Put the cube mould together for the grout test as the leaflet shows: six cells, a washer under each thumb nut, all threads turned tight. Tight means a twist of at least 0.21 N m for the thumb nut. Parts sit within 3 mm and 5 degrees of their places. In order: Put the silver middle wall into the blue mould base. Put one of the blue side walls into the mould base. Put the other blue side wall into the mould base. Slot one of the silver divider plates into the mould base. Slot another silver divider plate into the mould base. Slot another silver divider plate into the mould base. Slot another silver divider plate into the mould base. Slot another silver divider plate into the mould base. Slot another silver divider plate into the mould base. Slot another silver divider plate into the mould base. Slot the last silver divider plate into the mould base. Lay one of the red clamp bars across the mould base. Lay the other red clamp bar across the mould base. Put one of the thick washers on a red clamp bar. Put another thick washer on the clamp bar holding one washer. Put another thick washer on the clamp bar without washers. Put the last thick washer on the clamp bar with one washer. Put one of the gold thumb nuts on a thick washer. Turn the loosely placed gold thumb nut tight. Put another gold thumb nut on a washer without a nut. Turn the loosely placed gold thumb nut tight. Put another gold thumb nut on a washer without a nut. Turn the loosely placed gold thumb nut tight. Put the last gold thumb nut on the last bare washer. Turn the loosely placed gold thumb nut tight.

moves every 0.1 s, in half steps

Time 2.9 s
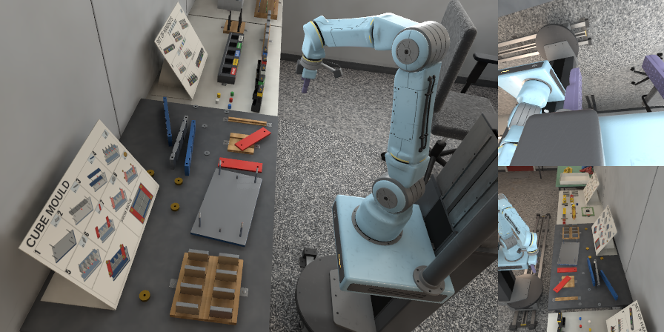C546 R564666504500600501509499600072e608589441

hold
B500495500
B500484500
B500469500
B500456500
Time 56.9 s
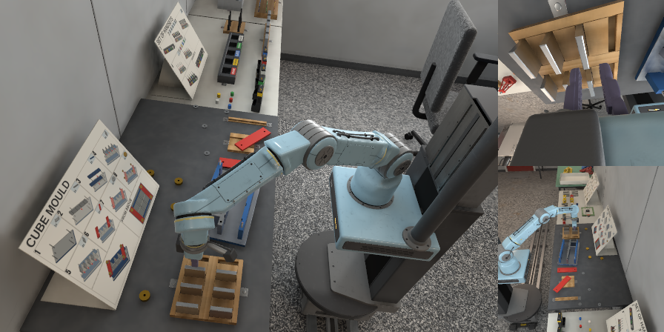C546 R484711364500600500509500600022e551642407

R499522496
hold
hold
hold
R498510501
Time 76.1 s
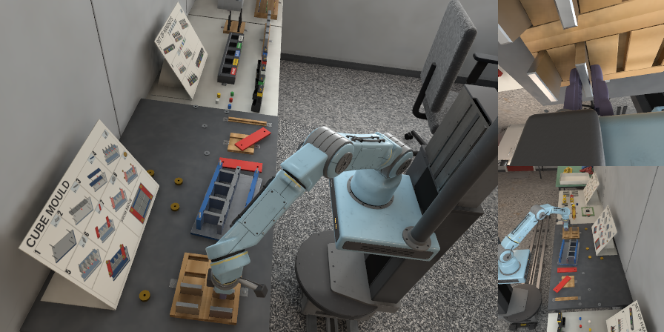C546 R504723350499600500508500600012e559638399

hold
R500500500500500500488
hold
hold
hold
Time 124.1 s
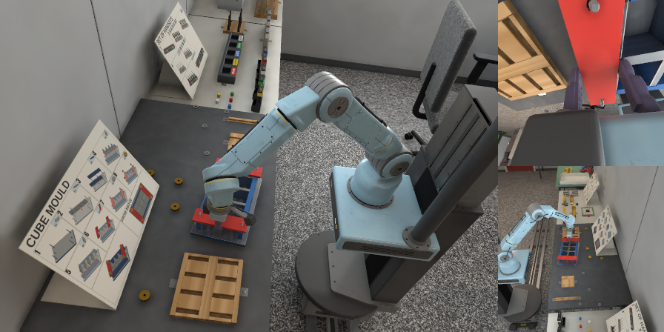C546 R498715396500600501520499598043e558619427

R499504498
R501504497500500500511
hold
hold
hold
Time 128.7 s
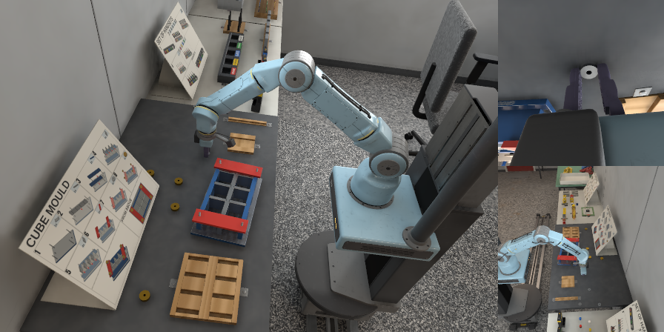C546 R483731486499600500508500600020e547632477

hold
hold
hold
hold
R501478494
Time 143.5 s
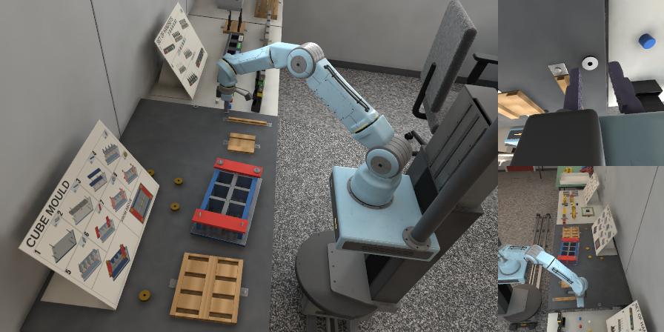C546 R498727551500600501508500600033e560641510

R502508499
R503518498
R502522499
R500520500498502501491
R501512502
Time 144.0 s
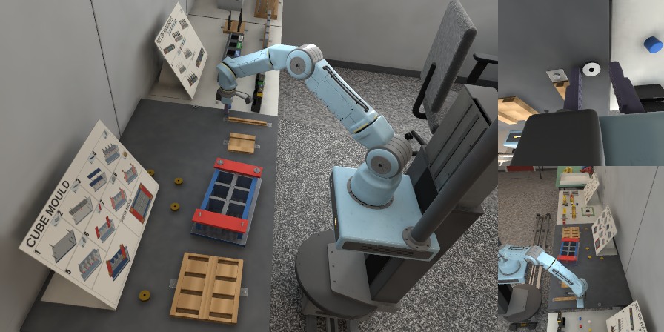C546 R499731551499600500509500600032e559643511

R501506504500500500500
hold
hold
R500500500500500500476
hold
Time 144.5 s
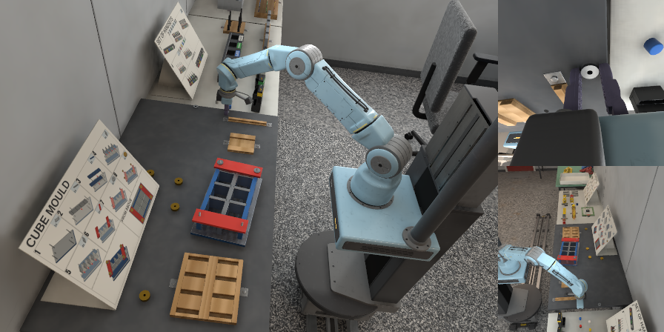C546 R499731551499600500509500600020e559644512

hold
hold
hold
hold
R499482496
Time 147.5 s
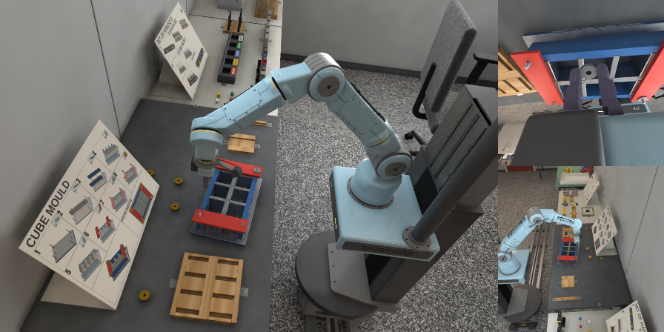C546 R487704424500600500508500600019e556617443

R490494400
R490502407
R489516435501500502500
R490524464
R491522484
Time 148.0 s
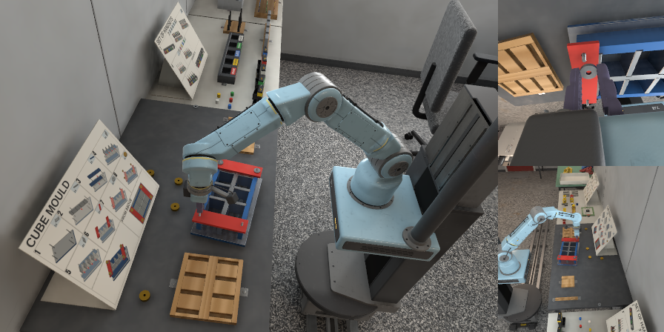C546 R484706403499600500508500600019e553623431

R497514495
R502508499
R501506502
hold
R500500500
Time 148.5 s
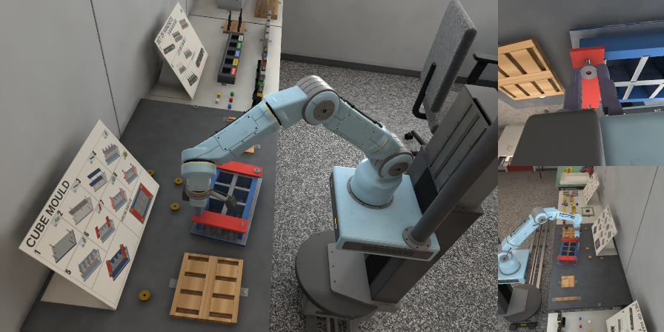C546 R484708403499600500508500600019e552624431

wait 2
R500502500
R500504500499500503500
R500508500
R500510500
R500512500
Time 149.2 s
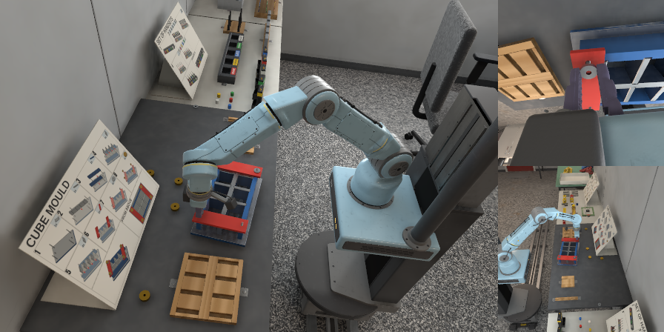C546 R484710403498600500508500600019e552625431

R500514500
R500512500
R500510500
R500506500
R500506500500498500514
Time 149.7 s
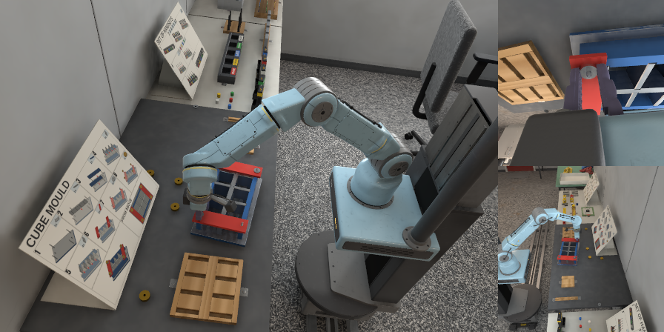C546 R484713403498600500508500600019e551626430

hold
hold
hold
hold
hold
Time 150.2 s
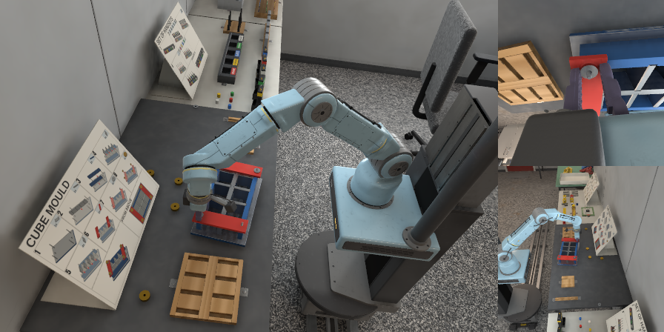C546 R484713403498600500507500600028e551626430

hold
hold
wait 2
R501484502
R498466508
R495458535501500502500
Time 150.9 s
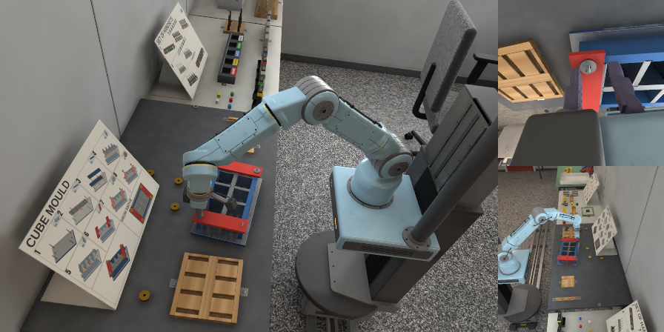C546 R484709404498600500507500600033e552624431

R492462566501502504500
R490472592499502506500
R488486603500500507500
R486498607502500506500e506484562
R487498606502500506500
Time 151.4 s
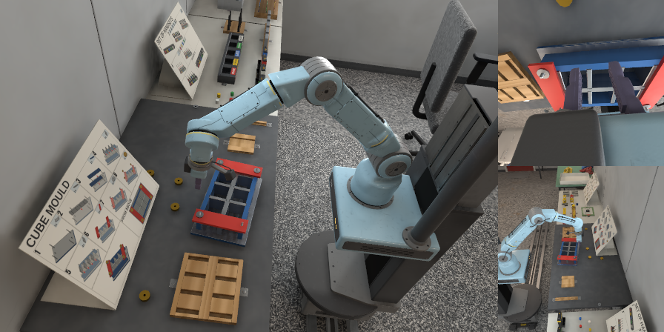C546 R481704427492600501508500600033e555618444

R487500608500500507500
R487500606501500509500
R487500608501500509500
R488500607500500507500
R488500607500502507500
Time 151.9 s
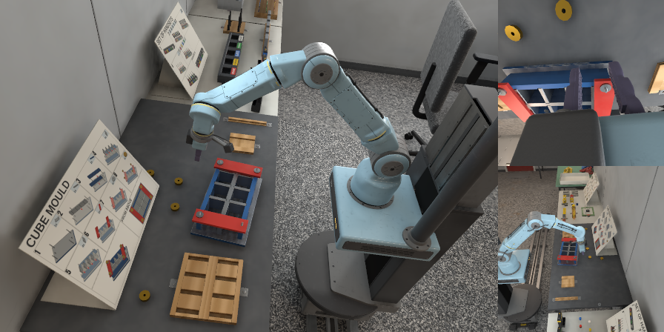C546 R478704457485599501508500600033e556616460

R487500608501502509500
R486500607501500509500
R487500606500500507500
R488500607500500507500
R488500607502500506500
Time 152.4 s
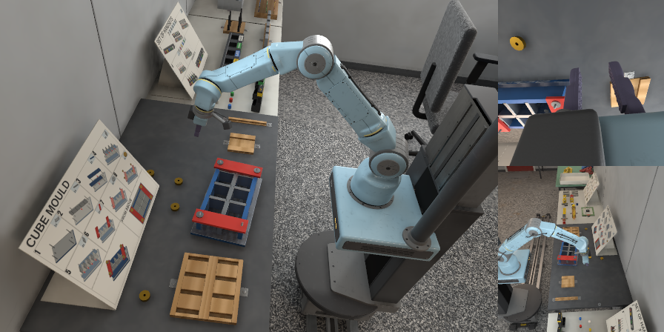C546 R474704486478598501508500600033e557619475

R487498606501500509500
R487500608501502509500
R488500607500502507500
R487502606500500507500
R488500607501500509500
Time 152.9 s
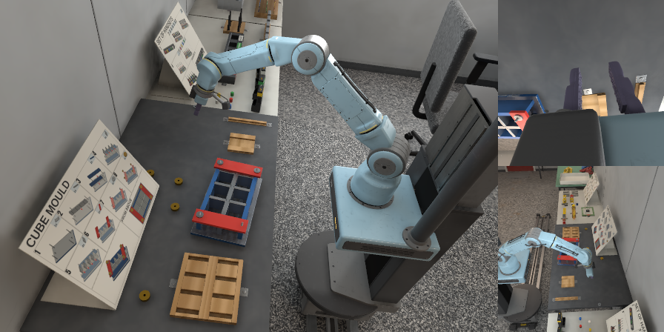C546 R471703515472596502508500600033e557626491

R488500607501500509500
R487506606501500509500
R486514604500500507500
R489534597502500506500
R491554586502502506500
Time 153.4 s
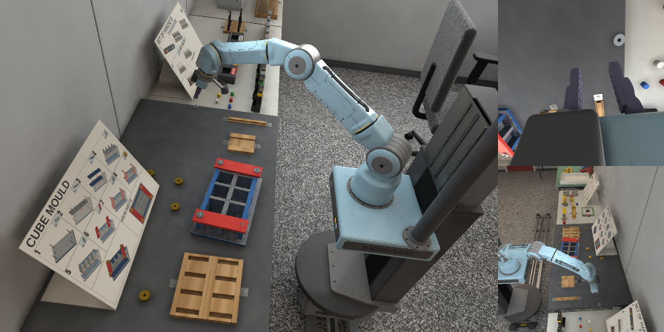C546 R468707544465594503508500600033e556642506

R493574568
R493584551
R493574532
R493554515
R495528503
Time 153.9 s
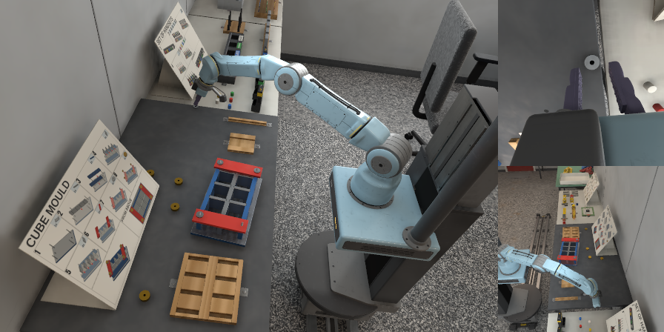C546 R466726556464593503509500600033e552662513

hold
hold
hold
R498506501
R497512502
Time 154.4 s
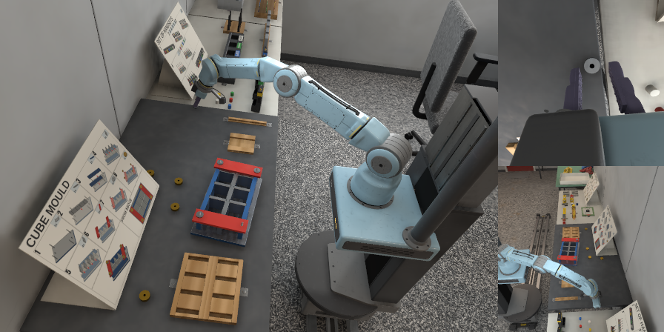C546 R465727556464593504509500600033e551663513

R494518502
R494516502500498500491
R498510504
R499504506
hold
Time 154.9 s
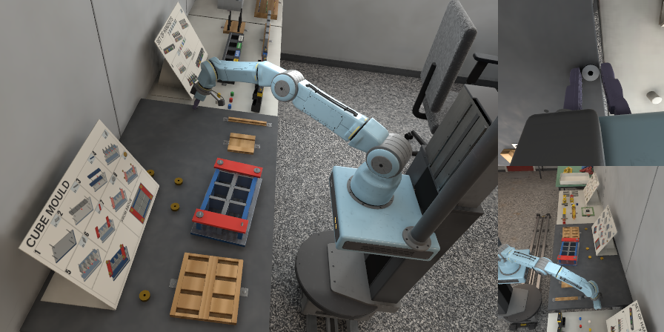C546 R464730557464593503508500600024e550668513

hold
R500500500500500500476
hold
hold
hold
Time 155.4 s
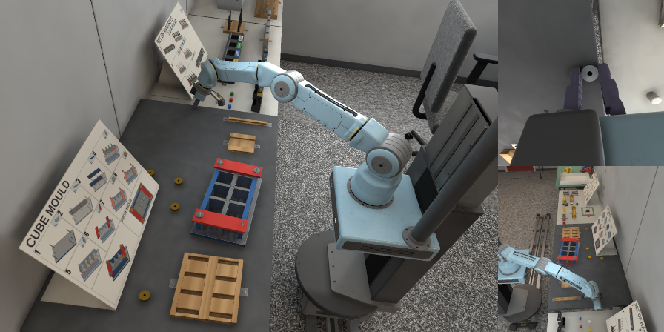C546 R464730557464593503508500600021e550668513

hold
hold
R501480494
R504456488
R510430469
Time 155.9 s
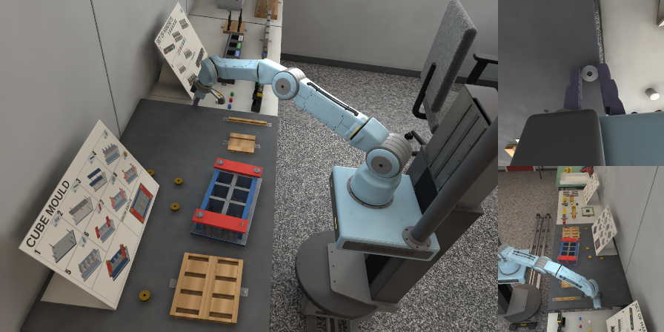C546 R465726556464593503508500600020e551664512

R517420450
R524426428
R529446412e536390468
R532468401e534402457
R532484398e526418453
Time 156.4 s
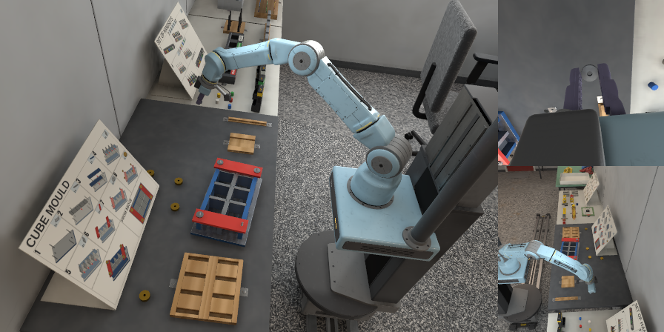C546 R471710536463593504508499600020e559634504

R532492394
R534492394
R534492394500502500500
R533494395
R533492393
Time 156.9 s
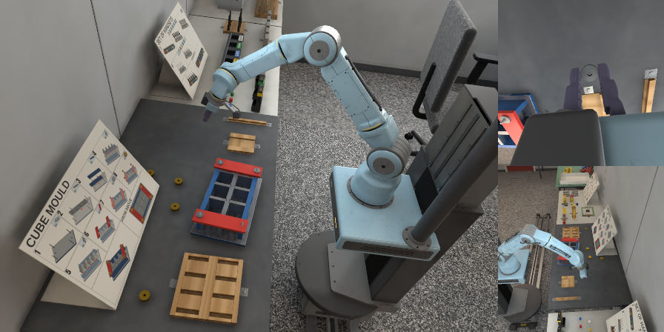C546 R480708506463593504509500600020e565617488

R534492394
R533494395
R532494394
R533494393
R534492394
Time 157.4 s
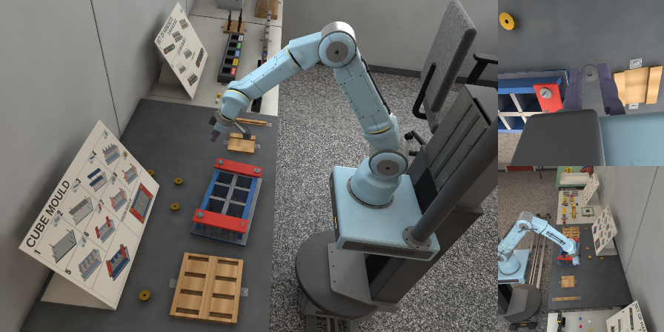C546 R490706477463593504509500600020e569606469

R533492395
R532494394
R533494393
R533494395
R534492394
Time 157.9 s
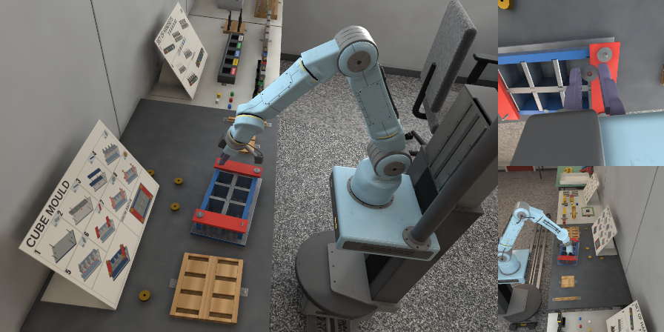C546 R499704449463593503509500600020e575600449

R533494393
R533492393
R534494394502500499500
R534494394
R533494393
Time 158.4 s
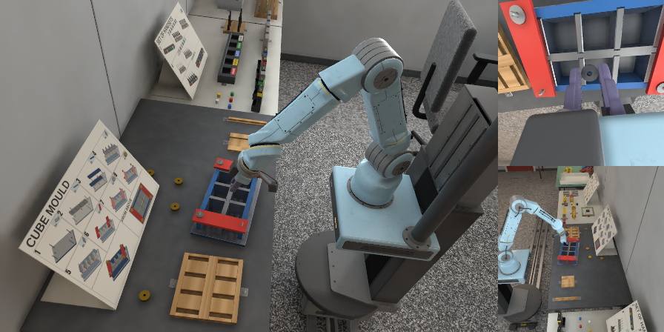C546 R508702419464593504509500600020e583599430

R531498396
R528504403e516508453
R520516423
R509524453
R501524477498498501500
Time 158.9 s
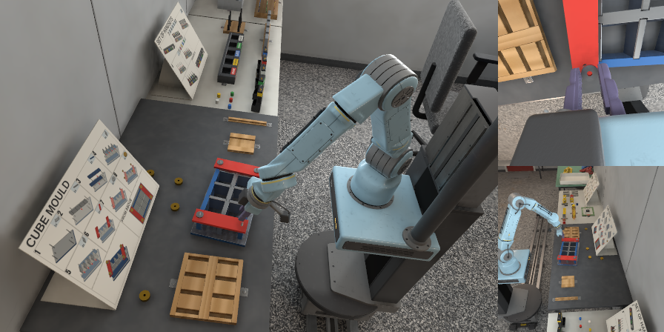C546 R514705397464593504509499600020e586601417

R500516493
R500510500
R500506500
hold
hold
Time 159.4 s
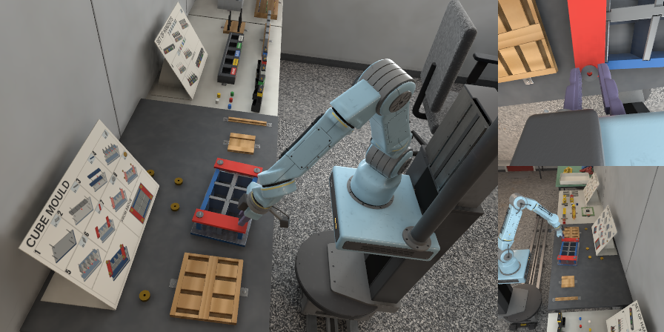C546 R514708396463593503508500600020e585602416

R502504499502502499500
R502508499
R501512497
R500512500
R500512500
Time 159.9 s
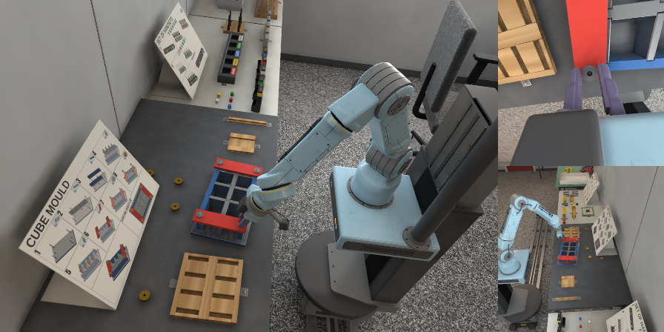C546 R514710396464593504509499600020e584604414

R500512500
R502512499
R500510500
R500506500
R500504500502500499512
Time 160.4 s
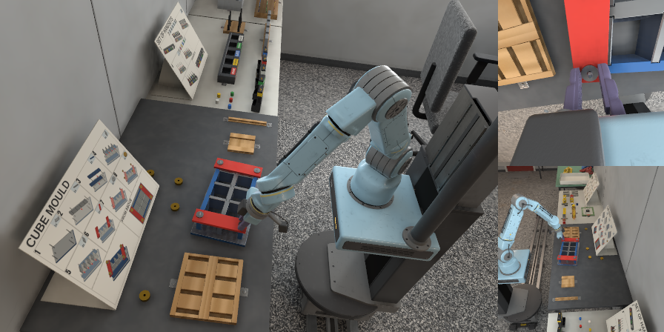C546 R514713396464593504509499600021e583605413

R500502500
hold
hold
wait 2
R502488499500500500505
R499476498500498500500
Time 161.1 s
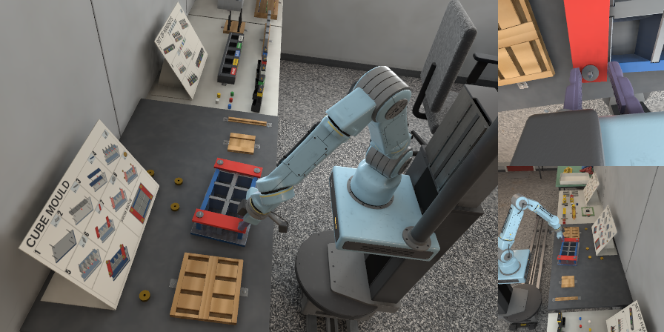C546 R514712396464593505509499600033e583605413

R486474507505482497500
R467482520513464491500
R453490530517446486500
R448498533519434485500
R446502534519430485500
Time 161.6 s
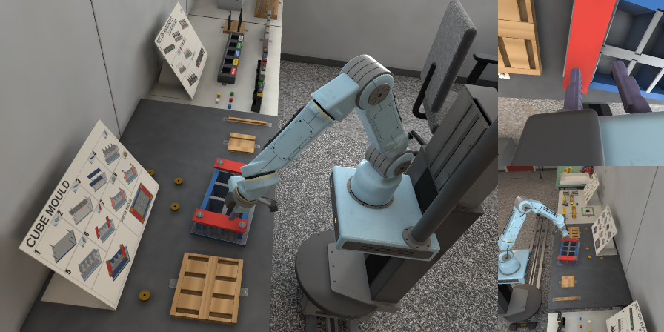C546 R505708401471596504471488595038e575605425

R447504532517426486500
R445506533516426484500
R446506534514426485500
R448506533513426487500
R448506533511424488500
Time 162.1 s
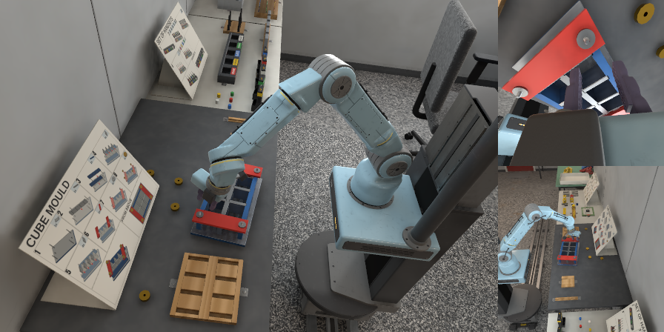C546 R490709410483598502416484551038e559614439

R447508532508424487500
R445508533507424485500
R446512534505426487500
R446518534504428488500
R444536536500432490500
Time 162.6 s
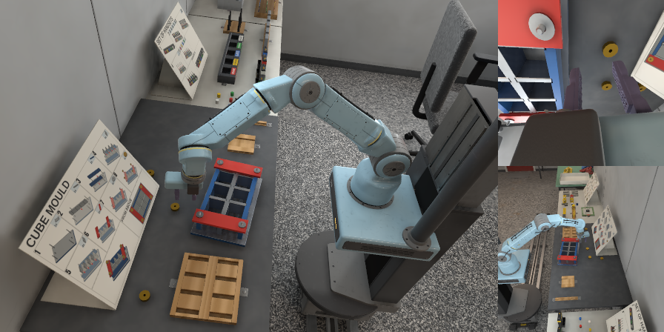C546 R475711419494600501402495483038e546629450

R445554533499440491500
R461558524501462494500
R482546510
R494526502500498500500
hold
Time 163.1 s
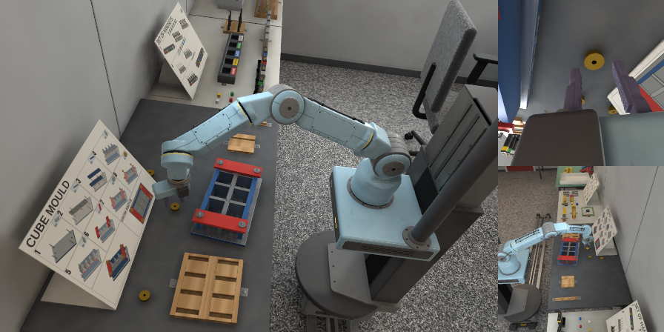C546 R467724425499600500411500455038e537644452

hold
hold
R500512500
R498524501
R498530501
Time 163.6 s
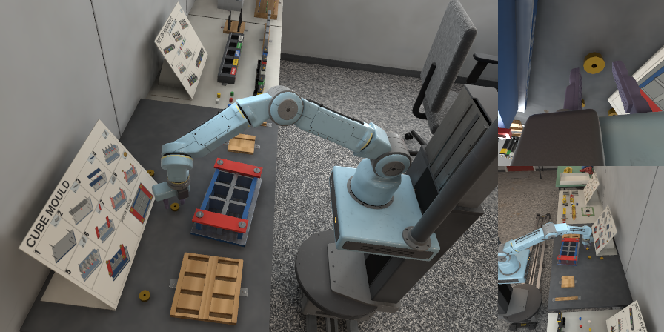C546 R466726425499600500411499455038e537646452

R500526500500500500492
R499516498
R496506498
hold
hold
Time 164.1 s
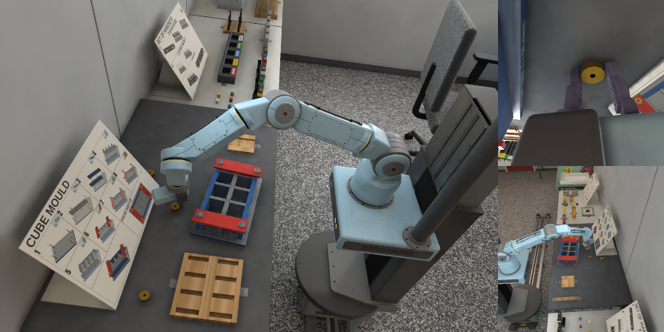C546 R466730425499600500411499455030e536648451

R500500500500500500470
hold
hold
hold
hold
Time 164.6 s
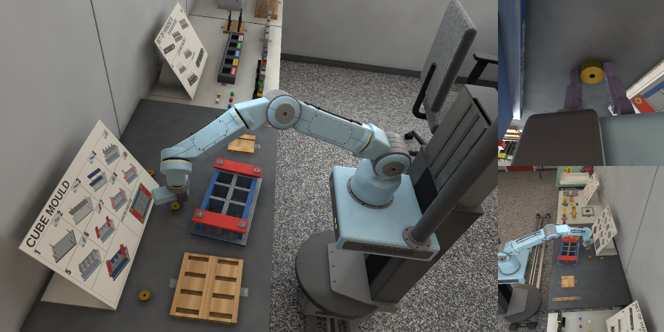C546 R466730425499600500411499455027e536648451

hold
R500494500
R500482500e500482507
R500466500e500464507
R500456500e499454503
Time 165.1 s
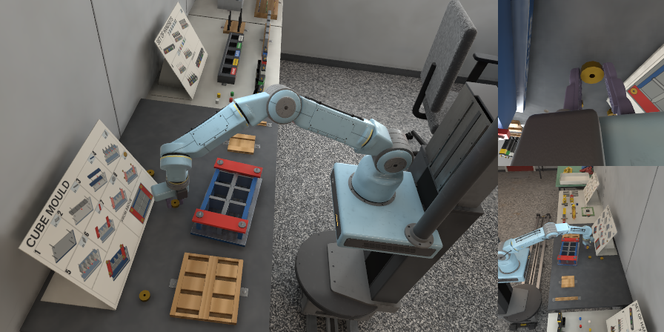C546 R466724425499600500411499455027e536644452

R500460500e500460500
R500472500e501470502
R500486500e501486502
Re503496501
hold
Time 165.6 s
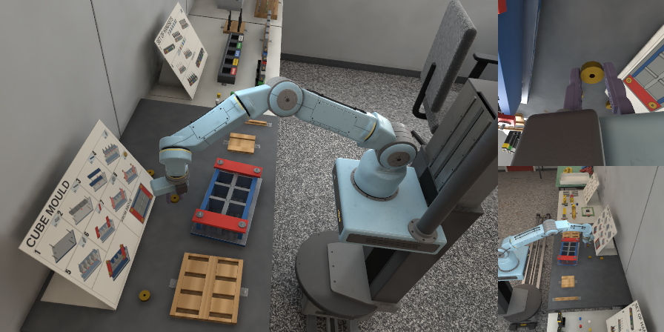C546 R466719425499600500411499455027e536638452

hold
hold
R503482498
R507464493500494500500
R516452484498472501500
R523456477500448500500
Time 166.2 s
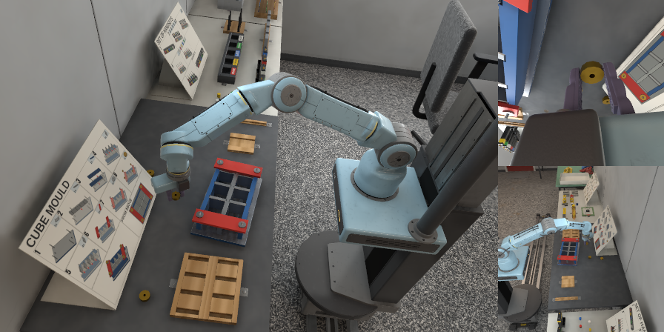C546 R468713423499600500415499447027e538633452

R528464474500428500500
R530472470500414500500
R530478472500410500500
R530482472500410500500
R528484474500410500500
